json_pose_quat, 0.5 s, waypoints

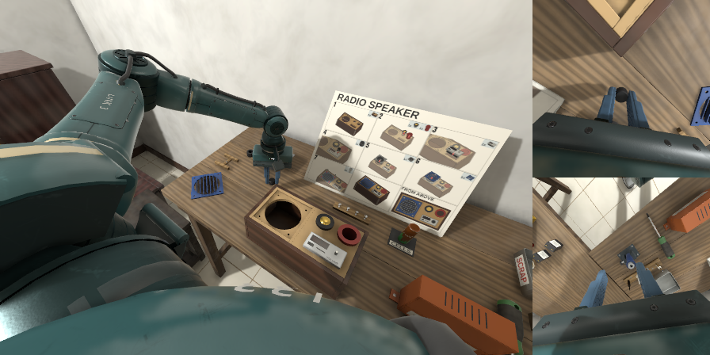R 334 -435 1063, 1 0 -100, 36 93 1, 49. L 472 313 850, 0 0 -100, -53 85 0, 20. Base. Head 37 45. Camera 94 49 1321, 56 43 -71, 61 -80 0
{"right": {"position": [0.334, -0.435, 1.063], "rotation": [0.003, 0.185, 0.983, 0.003], "gripper": 0.049}, "left": {"position": [0.472, 0.313, 0.850], "rotation": [0.001, -0.276, 0.961, -0.001], "gripper": 0.020}, "base": [0.000, 0.000, 0.000], "head": [0.651, 0.786]}

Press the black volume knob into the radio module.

{"left": {"position": [0.453, 0.276, 0.948], "rotation": [0.001, -0.280, 0.960, -0.001], "gripper": 0.000}}
